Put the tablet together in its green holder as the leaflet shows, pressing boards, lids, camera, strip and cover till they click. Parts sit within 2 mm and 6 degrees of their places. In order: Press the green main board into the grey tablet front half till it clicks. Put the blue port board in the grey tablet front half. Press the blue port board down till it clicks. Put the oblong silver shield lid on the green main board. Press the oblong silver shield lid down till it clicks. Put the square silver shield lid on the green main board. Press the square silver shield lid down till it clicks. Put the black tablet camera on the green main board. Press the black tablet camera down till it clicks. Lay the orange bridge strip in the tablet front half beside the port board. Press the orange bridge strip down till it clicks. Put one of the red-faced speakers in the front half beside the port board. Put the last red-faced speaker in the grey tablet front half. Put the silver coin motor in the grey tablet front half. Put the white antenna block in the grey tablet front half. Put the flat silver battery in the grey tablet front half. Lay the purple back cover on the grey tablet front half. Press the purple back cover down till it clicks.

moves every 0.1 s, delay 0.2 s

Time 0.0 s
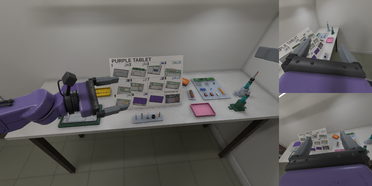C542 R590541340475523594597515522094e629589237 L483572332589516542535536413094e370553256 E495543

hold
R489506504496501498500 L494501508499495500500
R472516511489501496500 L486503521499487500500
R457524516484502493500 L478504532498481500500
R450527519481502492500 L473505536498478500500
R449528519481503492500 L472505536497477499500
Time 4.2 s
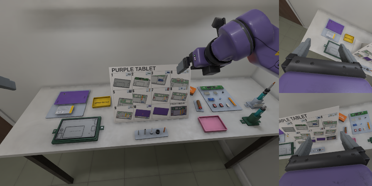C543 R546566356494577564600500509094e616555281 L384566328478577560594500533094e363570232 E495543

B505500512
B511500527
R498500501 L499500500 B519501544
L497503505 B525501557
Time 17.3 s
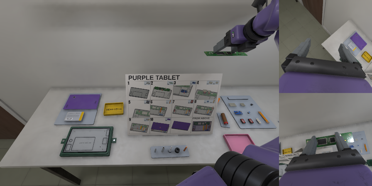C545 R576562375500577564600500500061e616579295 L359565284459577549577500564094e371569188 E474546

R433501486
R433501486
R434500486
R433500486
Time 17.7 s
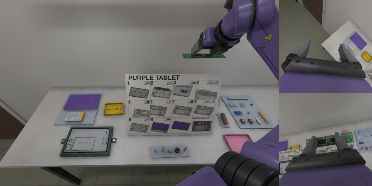C545 R552563370500577564600500500061e612570303 L359565284459577549577500564094e371569188 E474546

R433500486
R433500486
R433500487
R433500487
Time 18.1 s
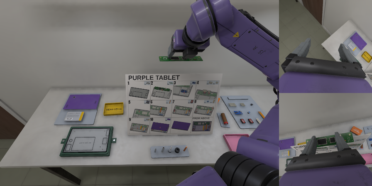C545 R528563365500577564600499500061e602557313 L359565284459577549577500564094e371569188 E474546

R433500486e449473527
R433500486
R433501486
R433503487
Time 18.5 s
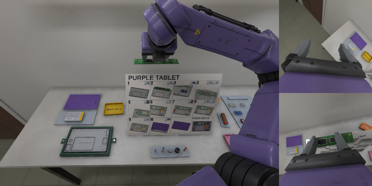C545 R504563360500577564600499500061e584546323 L359565284459577549577500564094e371569188 E474546

R433506487
R434511487
R435514487
R435517487
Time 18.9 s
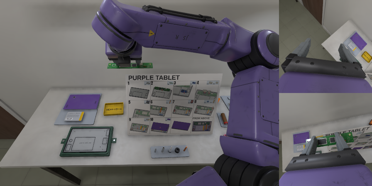C545 R481565355500577564600499500061e562540328 L359565284459577549577500564094e371569188 E474546

R435518487
R436519487
R436519487
R437520488
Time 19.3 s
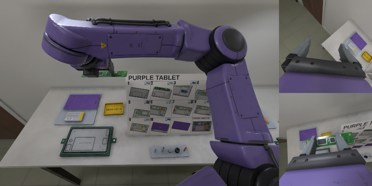C545 R458571350500577564600499500061e540540328 L359565284459577549577500564094e371569188 E474546

R439523488
R451532491
R464541494
R476549497
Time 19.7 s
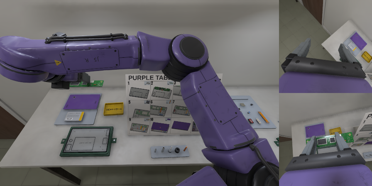C545 R436580345500577564600499500061e519544323 L359565284459577549577500564094e371569188 E474546

R483549498
R490535499
hold
hold
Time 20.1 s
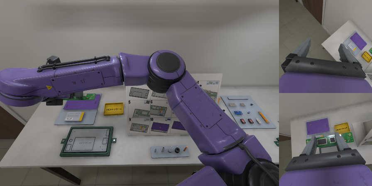C545 R429596344500577564600500501061e512553323 L359565284459577549577500564094e371569188 E474546

hold
hold
hold
hold
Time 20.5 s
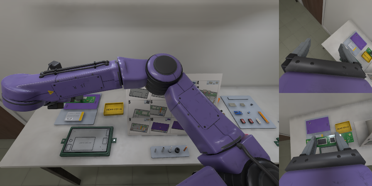C545 R429597344499577564600500501061e512554324 L359565284459577549577500564094e371569188 E474546

B496500500
B483500500
B468500500
B459500499
B462500499
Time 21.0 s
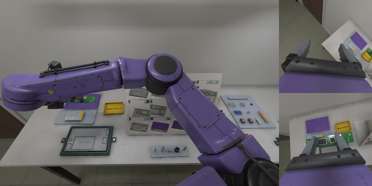C545 R429598343500577564600500501061e514554320 L359566284459577549577500564094e373569184 E474546

B473500499
hold
hold
hold
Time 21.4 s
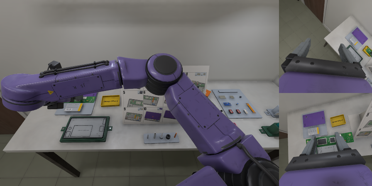C545 R428596344499576565600500501060e511554326 L358564285459576550577500564094e370569190 E474546

hold
hold
hold
hold
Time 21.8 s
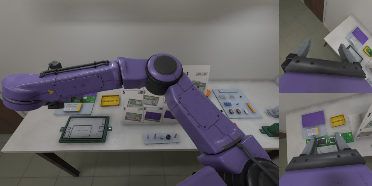C545 R429597344500577564600500501060e512554323 L359565284459577549577500564094e371569188 E474546

hold
hold
hold
R498522501
